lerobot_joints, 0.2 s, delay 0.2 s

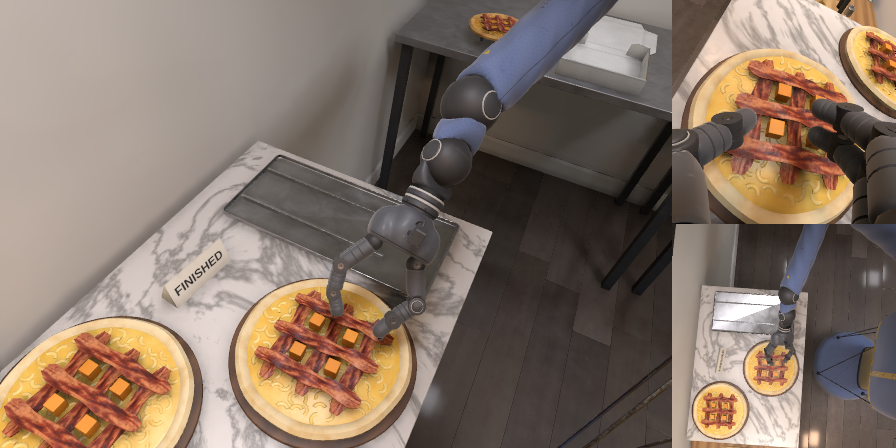R joints 65 44 -105 118 -22 -7 122, 545 64 90, 2 77 -64, 93 23 29, 52, tips 0 -38 176, 15 36 178, -15 36 178. Torso joints 916. Base. Camera 380 441 702, 35 -60 -72, -82 -56 6
{"j1.pos": 64.9, "j2.pos": 44.0, "j3.pos": -104.8, "j4.pos": 117.9, "j5.pos": -21.5, "j6.pos": -7.3, "j7.pos": 122.4, "grip.pos": 34, "thumb_x.pos": 0.0, "thumb_y.pos": -38.4, "thumb_z.pos": 176.5, "index_x.pos": 15.2, "index_y.pos": 35.7, "index_z.pos": 178.0, "middle_x.pos": -15.2, "middle_y.pos": 35.9, "middle_z.pos": 178.2, "t1.pos": 915.9, "forward.pos": 0.0, "left.pos": 0.0, "turn_left.pos": 0.0}

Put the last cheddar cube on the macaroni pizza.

{"j1.pos": 69.9, "j2.pos": 52.1, "j3.pos": -104.4, "j4.pos": 123.6, "j5.pos": -24.7, "j6.pos": -3.1, "j7.pos": 124.1, "grip.pos": 39, "thumb_x.pos": 0.0, "thumb_y.pos": -41.7, "thumb_z.pos": 176.9, "index_x.pos": 15.2, "index_y.pos": 40.3, "index_z.pos": 177.6, "middle_x.pos": -15.2, "middle_y.pos": 40.7, "middle_z.pos": 178.2, "t1.pos": 914.6, "forward.pos": 0.0, "left.pos": 0.0, "turn_left.pos": 0.0}
